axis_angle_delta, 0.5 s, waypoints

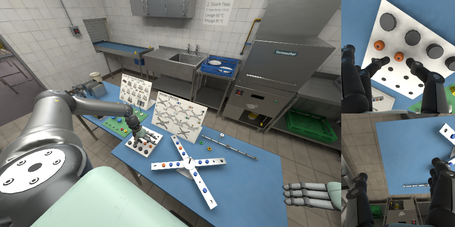R 397 -322 336, 0 0 -100, 0 100 0, 126, tips 0 -75 145, 23 74 147, 0 74 147, -23 74 147. L 432 450 52, 7 -15 -99, -43 89 -16, 32, tips 0 25 145, 23 -88 140, 0 -25 147, -23 -87 141. Base. Head 30 43. Camera 126 43 786, 63 37 -69, 50 -86 0

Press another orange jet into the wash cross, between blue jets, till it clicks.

right position: 0.0 -0.1 0.0; thumb: 0.0 0.0 0.0; index: 0.0 0.0 0.0; middle: 0.0 0.0 0.0; ring: 0.0 0.0 0.0
left position: 0.0 -0.1 3.2; rotation: 0.91 0.42 0.01 4.9; gripper: 3.5; thumb: 0.0 0.2 0.0; index: 0.0 -1.4 -1.1; middle: 0.0 -0.2 0.0; ring: 0.0 -1.5 -1.0
base: 0.0 0.0 0.0
